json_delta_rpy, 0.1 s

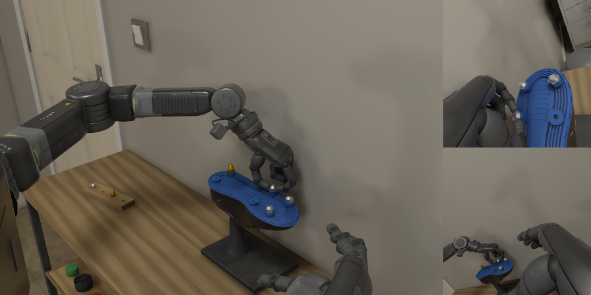R 463 -99 356, -21 95 -22, 93 27 25, 96, tips 15 -12 123, 21 106 124, 4 106 125, -13 107 122, -28 104 102. L 568 319 205, 0 0 -100, -79 62 1, 4, tips 17 -33 106, 18 -60 107, 6 -43 66, -10 -40 58, -21 -40 53. Base. Camera 246 -622 785, 20 88 -43, 97 -24 -6

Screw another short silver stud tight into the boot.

{"left": {"position": {"x": -0.1, "y": 0.1, "z": 0.4}, "rotation": {"roll": 0.1, "pitch": 0.1, "yaw": -2.7}, "grip": 0.00, "index": {"index_x": 0.0, "index_y": -1.0, "index_z": 1.0}, "middle": {"middle_x": 0.0, "middle_y": -0.5, "middle_z": -0.9}, "ring": {"ring_x": 0.0, "ring_y": -0.8, "ring_z": -0.9}}}
